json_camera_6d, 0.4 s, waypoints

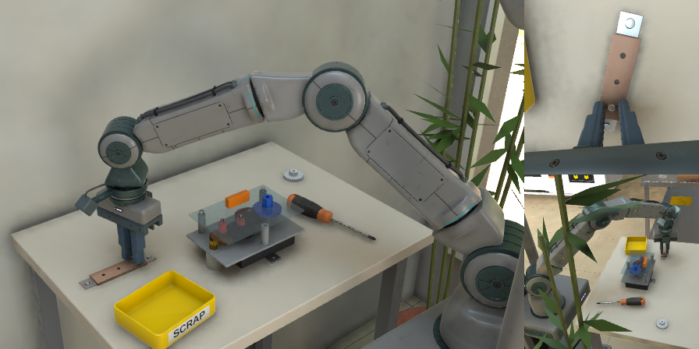R -231 143 1251, -2 87 49, -83 -28 48, 16. Camera 1617, 2 -87 -49
{"arm": {"position": [-0.231, 0.143, 1.251], "rotation": [-0.555, 0.397, -0.731, -0.832, -0.283, 0.477], "gripper": 0.016}}

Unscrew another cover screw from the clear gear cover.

{"arm": {"position": [-0.230, 0.133, 1.246], "rotation": [-0.543, 0.400, -0.738, -0.839, -0.278, 0.467], "gripper": 0.016}}
